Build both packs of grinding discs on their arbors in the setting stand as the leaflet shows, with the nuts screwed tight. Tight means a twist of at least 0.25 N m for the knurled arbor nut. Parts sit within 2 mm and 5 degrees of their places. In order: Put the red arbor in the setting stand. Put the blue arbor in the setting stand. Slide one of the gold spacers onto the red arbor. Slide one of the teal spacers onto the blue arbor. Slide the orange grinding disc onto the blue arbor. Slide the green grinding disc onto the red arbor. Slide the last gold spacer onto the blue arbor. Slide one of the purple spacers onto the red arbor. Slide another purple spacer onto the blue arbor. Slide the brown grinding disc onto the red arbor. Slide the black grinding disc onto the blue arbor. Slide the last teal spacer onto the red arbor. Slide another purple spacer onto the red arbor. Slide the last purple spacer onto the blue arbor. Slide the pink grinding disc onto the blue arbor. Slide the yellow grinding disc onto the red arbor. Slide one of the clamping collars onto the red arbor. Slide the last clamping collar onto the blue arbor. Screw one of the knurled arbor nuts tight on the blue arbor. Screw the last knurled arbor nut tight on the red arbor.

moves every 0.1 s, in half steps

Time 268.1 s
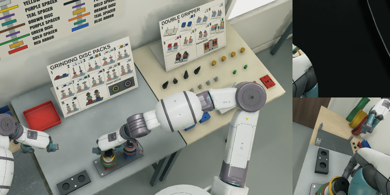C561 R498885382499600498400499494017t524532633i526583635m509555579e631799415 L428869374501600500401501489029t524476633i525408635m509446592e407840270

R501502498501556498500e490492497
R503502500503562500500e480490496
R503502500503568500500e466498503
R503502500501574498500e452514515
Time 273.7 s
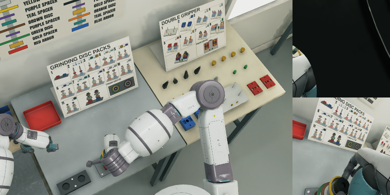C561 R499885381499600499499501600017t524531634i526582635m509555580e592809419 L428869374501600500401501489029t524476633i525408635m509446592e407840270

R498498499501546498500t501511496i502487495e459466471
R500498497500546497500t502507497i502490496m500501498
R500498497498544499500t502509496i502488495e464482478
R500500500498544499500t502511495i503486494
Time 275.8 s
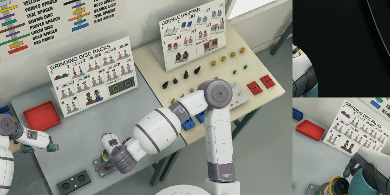C561 R499885381500600499460501592029t524523633i525592635m509554587e600810421 L428869374501600500401501489029t524476633i525408635m509446592e407840270

R499502504497392503500
R497500503497396503500i500499500m500501504e614574534
R499502502496404505500m500500502
R497500500496410505500e580566519
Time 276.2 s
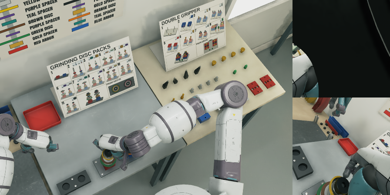C561 R499885382501600500409501542027t524525633i525591635m509554592e621824428 L428869374501600500401501489029t524476633i525408635m509446592e407840270

R499500502496414505500
R496498502497418503500
R497500500497420503500e521560515
R496500499496420502500
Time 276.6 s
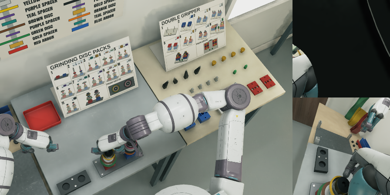C561 R498885382499600501401500485027t524525633i525591635m509554593e629836431 L428869374501600500401501489029t524476633i525408635m509446592e407840270

R496500499496422502500
R496500499496422502500e468558517
R496500499497418500500
R497500497498410499500e430552513
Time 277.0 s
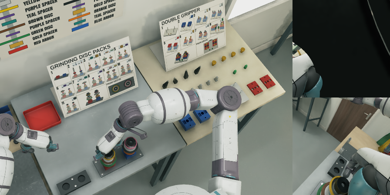C561 R498885382499600500425499434027t524525633i525591635m509554593e623847434 L428869374500600500401500489029t524476633i525408635m509446592e407839270

R498502496498404499500
R497500495498396499500e395544505
R497500495498390499500e383532497
R497498495498386499500
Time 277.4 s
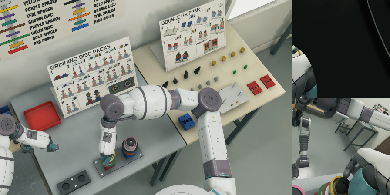C561 R498886381498600499480499402027t524525633i525591635m509554593e604857435 L428870374501600500401500489029t524476633i525408635m509446592e407840270

R497496495501390498500e377510482
R498500496501426498500
R500498497501468496500
R503500500
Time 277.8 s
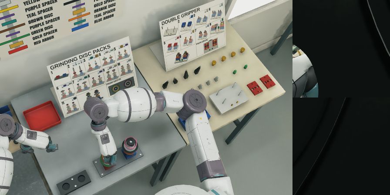C561 R497885381498600498533499406027t524525633i525591635m509554593e588859433 L428869374501600500401501489029t524476633i525408635m509446592e407840270

hold
hold
hold
R498500499
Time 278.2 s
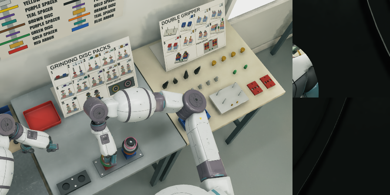C561 R498885380499600499533499406027t524525633i525591635m509554593e587859433 L428869374501600500401501489029t524476633i525408635m509446592e407840270

R498502499
hold
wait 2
R500498500t500503500i500497500
R502498501502502501500t500505500i500495500
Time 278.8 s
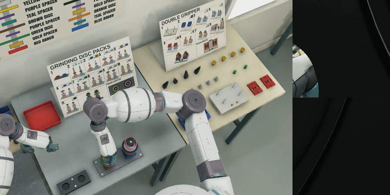C561 R497886380499600499533499406026t524526633i525590635m509554593e587859433 L428869374501600500401501489029t524476633i525408635m509446592e407840270

hold
Rt500504500i500496500
Ri500496500
Rt500497500i500496500
